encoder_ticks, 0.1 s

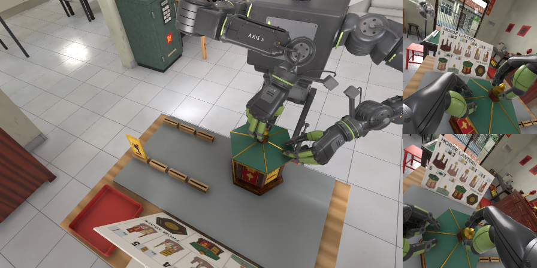R joints 112 2 -98 100 75 -97 115, 444 59 225, 4 -1 -100, 94 -32 4, 26, tips 15 26 124, 24 67 125, 6 66 125, -10 41 66, -21 39 60. L joints 54 75 -65 131 49 -26 100, 436 134 187, 9 -85 -53, -99 -11 0, 7, tips 15 -31 124, 15 -64 126, 6 -44 74, -10 -40 66, -21 -39 60. Torso joints 408. Base. Camera 876 152 732, -53 -37 -76, -50 86 -8
3320,2074,936,3189,2899,949,3355,26,15,26,124,24,67,125,6,66,125,-10,41,66,-21,39,60,2660,2897,1306,3542,2608,1748,3184,7,15,-31,124,15,-64,126,6,-44,74,-10,-40,66,-21,-39,60,408,0,0,2048

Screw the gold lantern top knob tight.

3320,2074,936,3189,2899,949,3355,14,15,29,124,24,60,125,7,63,125,-10,41,66,-21,39,60,2659,2893,1305,3542,2605,1746,3185,10,15,-28,124,14,-63,125,6,-44,74,-10,-40,66,-21,-39,59,408,0,0,2048
